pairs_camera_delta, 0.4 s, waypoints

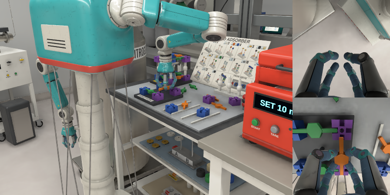R 98 -54 1389, 5 94 34, -17 34 -92, 26, tips 0 -19 123, 20 0 123, 0 20 123, -20 0 123. L -457 287 1706, 4 94 34, 76 19 -62, 20, tips 0 17 123, 17 0 123, 0 -17 123, -17 0 123. Base. Camera 1361, -4 -94 -34

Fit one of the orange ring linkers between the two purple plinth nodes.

R: position x=+1 y=+5 z=+1 rotation rx=+0.0 ry=+0.4 rz=+0.2 grip=-15 thumb thumb_x=+0 thumb_y=+6 thumb_z=-3 index index_x=-9 index_y=+0 index_z=-4 middle middle_x=+0 middle_y=-9 middle_z=-4 ring ring_x=+8 ring_y=+0 ring_z=-4 | L: position x=+0 y=+0 z=+0 grip=-1 thumb thumb_x=+0 thumb_y=+0 thumb_z=+0 index index_x=+0 index_y=+0 index_z=+0 middle middle_x=+0 middle_y=+0 middle_z=+0 ring ring_x=+0 ring_y=+0 ring_z=+0 | base forward=+0 left=+0 turn_left=+0.0
